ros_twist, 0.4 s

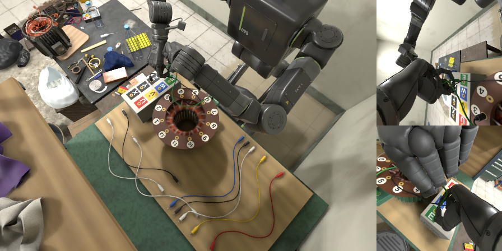R 431 -139 171, -11 30 -95, 96 27 -2, 1, tips 17 34 107, 18 56 109, 6 45 63, -10 42 56, -22 42 51. L 431 -106 254, 27 -43 -86, 76 64 -8, 0, tips 18 -40 106, 19 -51 107, 7 -45 63, -10 -43 56, -22 -42 51. Base. Camera 687 294 832, -23 -29 -93, -74 67 -2

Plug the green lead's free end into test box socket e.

right_twist: {linear: {x: 0.011, y: 0.005, z: -0.014}, angular: {x: 0.00, y: 0.00, z: 0.00}}
right_gripper: {position: 0.000}
right_thumb: {thumb_x: 0.002, thumb_y: 0.004, thumb_z: -0.001}
right_index: {index_x: 0.000, index_y: -0.003, index_z: -0.001}
right_middle: {middle_x: 0.000, middle_y: 0.000, middle_z: 0.000}
right_ring: {ring_x: 0.001, ring_y: 0.004, ring_z: -0.001}
right_little: {little_x: 0.000, little_y: 0.000, little_z: 0.000}
left_twist: {linear: {x: 0.011, y: 0.006, z: -0.015}, angular: {x: 0.00, y: 0.00, z: 0.00}}
left_gripper: {position: 0.000}
left_thumb: {thumb_x: 0.000, thumb_y: 0.000, thumb_z: 0.000}
left_index: {index_x: 0.000, index_y: 0.000, index_z: 0.000}
left_middle: {middle_x: 0.000, middle_y: 0.000, middle_z: 0.000}
left_ring: {ring_x: 0.000, ring_y: 0.000, ring_z: 0.000}
left_little: {little_x: 0.000, little_y: 0.000, little_z: 0.000}
cmd_vel: {linear: {x: 0.000, y: 0.000}, angular: {z: 0.000}}
